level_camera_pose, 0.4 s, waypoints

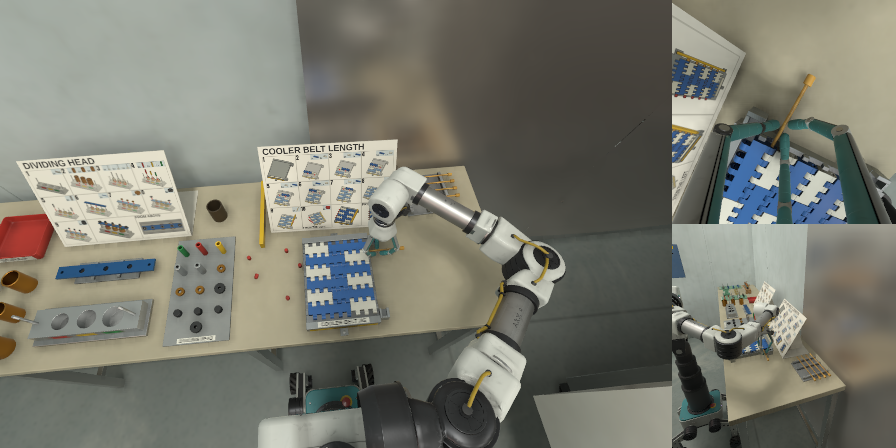R 131 961 446, 2 100 0, 7 0 -100, 14, tips 0 -14 199, 12 7 199, -11 8 200. Base. Head -6 60. Camera 993, 0 87 49, 100 0 0
R533740362502600500507500400014t500500500i500500500m500500500 B500500500 E500500

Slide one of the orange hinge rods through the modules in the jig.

R534737362501600501508501400014m500498499 E501500
